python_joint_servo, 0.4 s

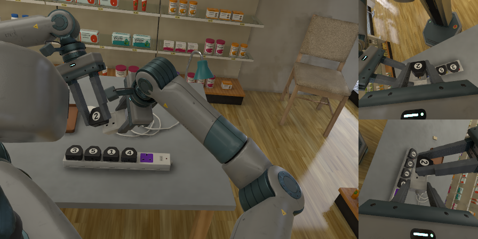R joints 81 -12 -67 96 -110 83 -52, 453 336 195, 8 57 -82, 40 73 55, 54. L joints -18 92 36 122 -47 84 -112, 388 359 214, -4 -61 -79, -54 68 -50, 49. Torso joints 598. Camera 57 -197 691, 63 51 -59, 69 -71 13
right.servo_j([1.420, -0.218, -1.163, 1.678, -1.915, 1.443, -0.906])
right.gripper.move(0.054)
left.servo_j([-0.321, 1.602, 0.620, 2.121, -0.823, 1.459, -1.958])
left.gripper.move(0.049)
torso.move(0.598)

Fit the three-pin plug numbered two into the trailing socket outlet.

right.servo_j([1.421, -0.220, -1.162, 1.676, -1.915, 1.443, -0.907])
right.gripper.move(0.044)
left.servo_j([-0.341, 1.630, 0.600, 2.133, -0.825, 1.400, -1.972])
left.gripper.move(0.039)
